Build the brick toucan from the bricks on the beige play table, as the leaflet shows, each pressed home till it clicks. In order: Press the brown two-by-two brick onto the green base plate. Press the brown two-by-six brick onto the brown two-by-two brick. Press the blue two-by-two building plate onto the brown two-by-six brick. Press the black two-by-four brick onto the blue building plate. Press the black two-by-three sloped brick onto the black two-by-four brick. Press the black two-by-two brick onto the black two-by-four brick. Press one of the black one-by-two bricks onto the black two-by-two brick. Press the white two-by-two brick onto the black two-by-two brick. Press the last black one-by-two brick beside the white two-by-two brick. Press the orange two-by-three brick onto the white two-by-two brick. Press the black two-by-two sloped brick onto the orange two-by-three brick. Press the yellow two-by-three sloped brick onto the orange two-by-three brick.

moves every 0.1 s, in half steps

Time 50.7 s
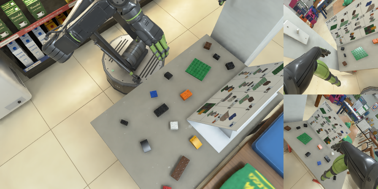C566 R505653362499600500586501449096t515488623i521606624m504606625r487607622l472604602e423646358 L563649421499600501414499551096t515512623i521394624m504394625r487393622l472396602e583612498

R500498502 L500498502
hold
Li501500500r500511501l500502501
L499498504i502500500m501500500r500542494l502524507
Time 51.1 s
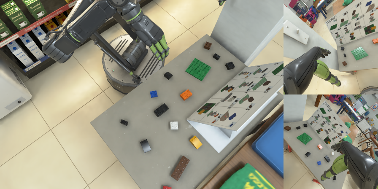C566 R505653362499600501586501449096t515488623i521606624m504606625r487607622l472604602e423646358 L563649420499600501414499551096t515512623i521394624m504394625r487396622l472396603e583612498

Li502500500m502500500r502563467l506554496
Lr503549448l507560468
Lr502521458l505536455
Ll501510466
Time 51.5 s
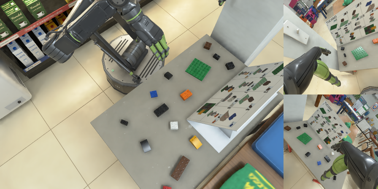C566 R505653362499600501586501449096t515488623i521606624m504606625r487607622l472604602e423646358 L563649421499600501414499551096t515512623i523394624m506394625r490461572l479462569e583612498

hold
Lt500499500i500501500m500501500r500499495l500499495
R501514508504498502500 L513492496t500488501i500515501m500512500r500499496l501499497
R504540515507496505500 L534482486t500488501
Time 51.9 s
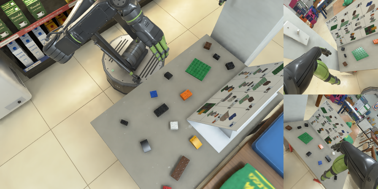C566 R505656363498600503586503450096t515488623i521606624m504606625r487607622l472604602e423647358 L565648420499600501414499551087t515505624i523405626m506401625r490460566l479461560e583612498

R505568525513494508500 L553494479500498500500t500486501i501512500m500512500
R506586535519492510500 L568520474498496500500t500487500i501511500m500512500
R502594545523492511500 L561554480t500487500i500512500m500512500
R500594550525494511500 L542582489500498500500t500494500i500505500m500512500
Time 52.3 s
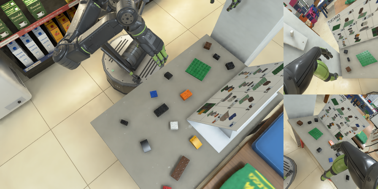C566 R505675372490598517588517456096t515488623i521606624m504606625r487607622l472604602e425661360 L578656414499600501413499549056t515489624i524419625m506416625r490460566l479461560e585617498

R495592556527494510500 L523598495500498498500t500496500i500504500m500505500e511548495
R490588559527496508500 L512602498498496498500t500497500m500504500e509548495
R488586563528500506500 L506602499t500497500e508550497
R486584563530502506500 L506602499498498500500t500495500i500503500m500504500r500500499l500500499
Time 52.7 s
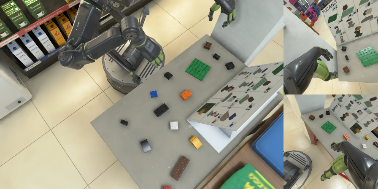C566 R503692383485592535588529462096t515488623i521606624m504606625r487607622l472604602e423677369 L581676413500600501412500548050t515486624i524421625m506422625r490460566l479461560e587628498

R485582567531506506500 L506602501500498500500t500499500i500501500m500501500r500500499
R485580569534510504500 L504602502500496500500m501499500r501500500l499500500
R486576565534512502500 L500592502t500501500i500499500r500500501l500500501
R486572561532516502500 L500580502m500499500e497538494
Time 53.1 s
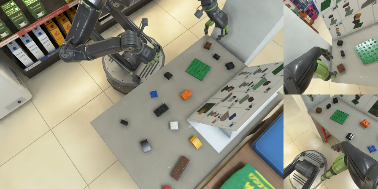C566 R500710399485580559584542465096t515488623i521606624m504606625r487607622l472604602e416689384 L582698413500600501411499546047t515485624i524422625m507422625r490460566l478461560e588641497

R487568555530522504500 L500562502498498500500l501500500
R488566549528524504500 L502544502
R489566541526526503500e471524587 L502526502
R487568537524528505500e475518587 L500510502
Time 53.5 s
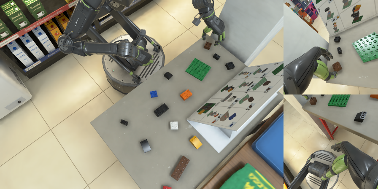C566 R497726411497563578575553460096t515488623i521606624m504606625r487607622l472604602e409696402 L582709413500600500411500545048t515485624i524422625m506422625r490460566l479461560e587646496

R486572532521530507500e477512582
R485574526519532507500e480508578
R483578524515532508500e484504577
R479582522513532510500e489500573
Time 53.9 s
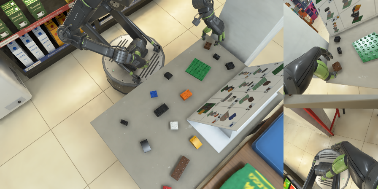C566 R494743417513551585561563452096t515488623i521606624m504606625r487607622l472604602e405698420 L582709413500600500411500545048t515485624i524422625m506422625r490460566l479461560e587646496

R475588521513534512500e493500572
R469594520510534513500e497500572
R463596521506534513500e499498568
R459596523504532515500e502496563
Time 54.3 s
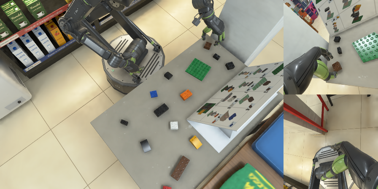C566 R487764421531547583541572444096t515488623i521606624m504606625r487607622l472604602e404698435 L582709413500600500411500545048t515485624i524422625m506422625r490460566l479461560e587646496

R454594526502528516500e497492540
R452592528502526516500e492488519
R448590528500524516500e489488507
R446588529498522518500e495494511
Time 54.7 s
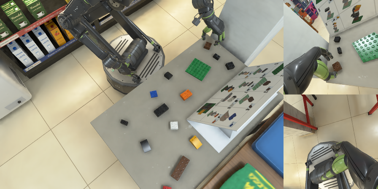C566 R476784427540551576520576439096t515488623i521606624m504606625r487607622l472604602e403696440 L582709413500600500411500545048t515485624i524422625m506422625r490460566l479461560e587646496

R441584535498520518500e497496510
R441580539498518518500e498496502
R438576540495516520500e500500502
R436574542493514519500e504504502
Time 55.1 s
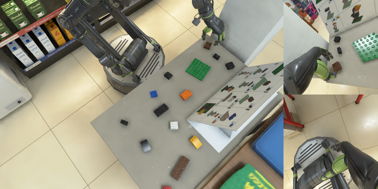C566 R462802435542558570502576436096t515488623i521606624m504606625r487607622l472604602e403696441 L582709413500600500411500545048t515485624i524422625m506422625r490460566l479461560e587646496

R440564541496512518500e509506509
R450548532496508514500e509506505
R469530522497504510500e506504501
hold
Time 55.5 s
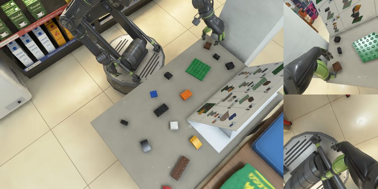C566 R453812441541563566492575434096t515488623i521606624m504606625r487607622l472604602e404697441 L582709413500600500411500545048t515485624i524422625m506422625r490460566l479461560e587646496

hold
R500498500
hold
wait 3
R502498498
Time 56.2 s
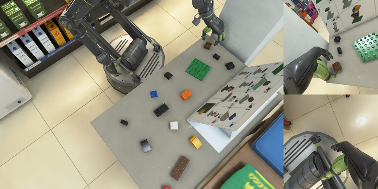C566 R453812441541563566492575434096t515488623i521606624m504606625r487607622l472604602e404697441 L582709413500600500411500545048t515485624i524422625m506422625r490460566l479461560e587646496

L504498501
R502498500
hold
hold
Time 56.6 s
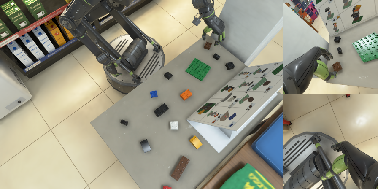C566 R453812441541563566492575434096t515488623i521606624m504606625r487607622l472604602e404697441 L582709413500600500411500545048t515485624i524422625m506422625r490460566l479461560e587646496

L498508500
L496520499
L498532500
L500538500
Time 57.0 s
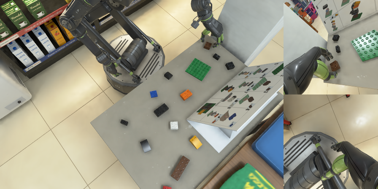C566 R453812441541563566492575434096t515488623i521606624m504606625r487607622l472604602e404697441 L581714413500600500411500545048t515485624i524422625m506422625r490460566l479461560e587649496

L502532502
L502524502
L502514500
L500510500
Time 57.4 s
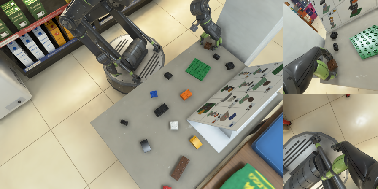C566 R453812441541563566492575434096t515488623i521606624m504606625r487607622l472604602e404697441 L581719413500600500411500545048t515485624i524422625m506422625r490460566l479461560e586652496

hold
hold
L502496500t500495500i500505500m500505500
L502490500e502484498
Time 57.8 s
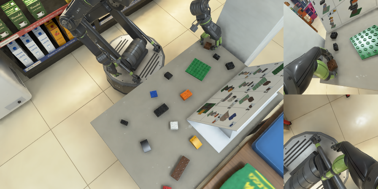C566 R453812441541563566492575434096t515488623i521606624m504606625r487607622l472604602e404697441 L581718413500600500411500545043t515482624i524425625m506424625r490460566l479461560e586652495

L502488500t500495500i500505500m500505500e502484498
R500498500 Lt500496500i500505500m500505500e500494498
Lt500496500i500505500m500505500
Lt500496500i500505500m500505500
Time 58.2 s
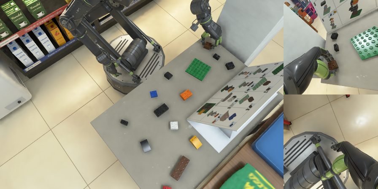C566 R453812441541563566492575434096t515488623i521606624m504606625r487607622l472604602e404697441 L581717413500600500411500545031t515477624i524431625m506431625r490460566l479461560e586650495

Lt500496500i500505500m500505500
Lt500501500i500506500m500505500
Lt500495499i499502499m500502499r500500499
Lt501485496i499505498m500504497r500500497l500500498
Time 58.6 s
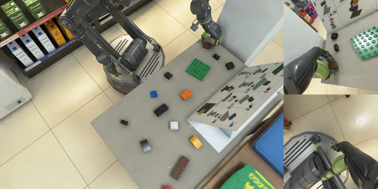C566 R453812441541563566492575434096t515488623i521606624m504606625r487607622l472604602e404697441 L581717413500600500411500545029t515477625i524434625m506434625r490460566l479461560e586650495

L502490502t502476493i499507497m500507496
L502478502i499509498m500509497r500500497l501500497
L502464500i498511497m500510497r500500497
L500458500t502480495r500500497l501499497
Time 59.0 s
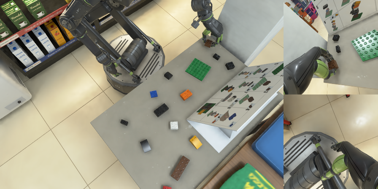C566 R453812441541563566492575434096t515488623i521606624m504606625r487607622l472604602e404697441 L581712413500600500411500545026t515474624i523433625m507433625r490460562l479461556e587648496

L500470500r500500497
Li499511497r500500497l500500498
Lr500499497l500500498
hold
L500498498
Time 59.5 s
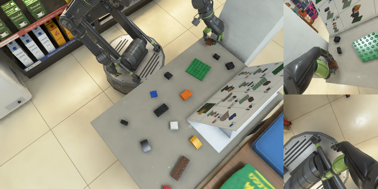C566 R453812441541563566492575434096t515488623i521606624m504606625r487607622l472604602e404697441 L581709413500600500411500545026t515475624i524433625m507433625r490459558l479460553e587646496

L492484481500504500500r500499498l500499498
L483472460500506500500
L470476434500508500500
L463486415500512498500r499498499l500499499e463494429
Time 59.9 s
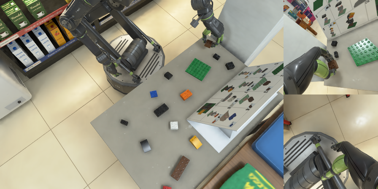C566 R453812441541563566492574434096t515488623i521606624m504606625r487607622l472604602e404697441 L578705405500600500413500549026t515475624i524433625m507433625r490459556l478459551e584645489

L458494406498514498500
L459498408498512498500e447524427
L464504419498510500500e445548439
L472510434498508500500e450538449
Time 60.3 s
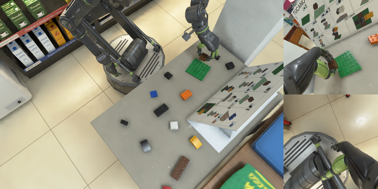C566 R453812441541563566492575434096t515488623i521606624m504606625r487607622l472604602e404697441 L568705385500600500417500557026t515474624i524433625m507433625r490457556l478458550e573650473

L483520458498506500500e464522465
L491524479e478518481
L499514492
hold
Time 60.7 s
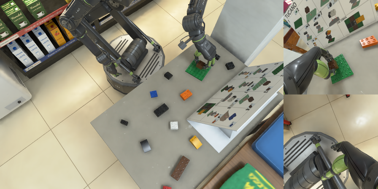C566 R453812441541563566492575434096t515488623i521606624m504606625r487607622l472604602e404697441 L566709378500600499419501559026t515474624i524433625m507433625r490457556l478458550e567653468

L502500502
hold
hold
hold
L498506502500502500500
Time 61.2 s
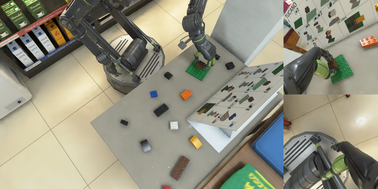C566 R453812441541563566492575434096t515488623i521606624m504606625r487607622l472604602e404697441 L566709378500600499419501559026t515474624i524433625m507433625r490457556l478458550e567653468

L494514501
L496518501
L498518500
L500516500
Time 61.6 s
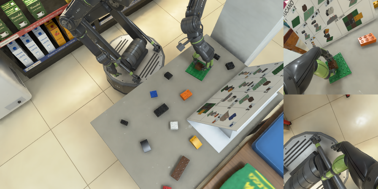C566 R453812441541563566492575434096t515488623i521606624m504606625r487607622l472604602e404697441 L564712378501600499420501559026t515474624i524433625m507433625r490457556l478458550e567656468

L502514500
L508508501
L510502501
L504500502
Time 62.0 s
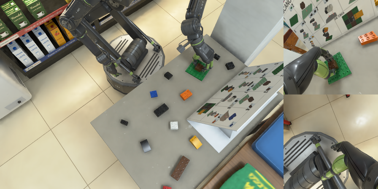C566 R453812441541563566492575434096t515488623i521606624m504606625r487607622l472604602e404697441 L565715378501600499419501559026t515474624i524433625m507433625r490457556l478458550e566657468

L496502501
L498510502
L501518504
hold
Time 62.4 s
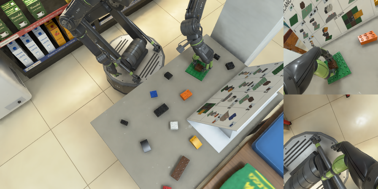C566 R453812441541563566492575434096t515488623i521606624m504606625r487607622l472604602e404697441 L565716378501600499420501559026t515474624i524433625m507433625r490457556l478458550e566658468

L502514502
L502512502
hold
Lt502485496i499508498m499508497
L502506502t500495499i500503499m500503499
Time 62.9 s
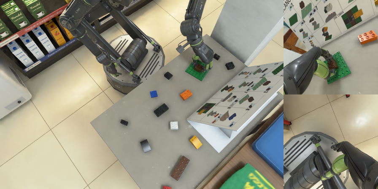C566 R453812441541563566492575434096t515488623i521606624m504606625r487607622l472604602e404697441 L565716378501600499420502559027t515475624i524433625m506433625r490457556l478458550e566658468

L502500500t500501500i500499500m500499500
Lt500503500i500497500m500497500
Lt500504500i500495500m500495500
Lt500508500i500491500m500491500r500502504l500501504
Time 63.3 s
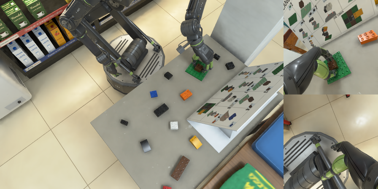C566 R453812441541563566492575434096t515488623i521606624m504606625r487607622l472604602e404697441 L565716378500600499419501559035t515479624i524429625m507429625r490457556l478458551e566658468

L500492500t500506500i500493500m500493500r500501504l500501503
L500466500t500503500r500502507l501502505
L500438500r500500504l500501502
L502436502502500500500r500500503l500500502
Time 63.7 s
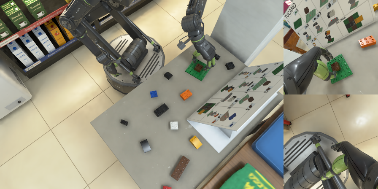C566 R453812441541563566492575434096t515488623i521606624m504606625r487607622l472604602e404697441 L565708378501600499420501559045t515483624i524423625m507423625r490459563l478460556e567655468

L502454502r500500502l500500502
L502474500r500500502
Lr500500502l501500502
hold
Lr500501501l501500501
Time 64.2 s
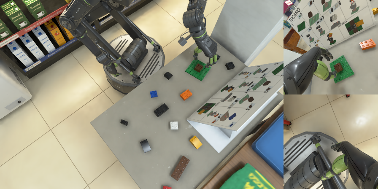C566 R453812441541563566492575434096t515488623i521606624m504606625r487607622l472604602e404697441 L565703378500600500420500559045t515483624i524423625m507423625r490459565l479460558e567652468

hold
Ll500501501 B501496497
B502490492
B503483486
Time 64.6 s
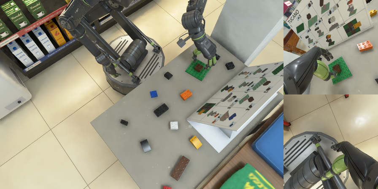C566 R452812440541563566491574434096t515488623i521606624m504606625r487607622l472604602e403697440 L563703376500600500420500560045t515483624i524423625m507423625r490460566l479461559e567652465

B504476480
B505469474
B506463469
B507458464
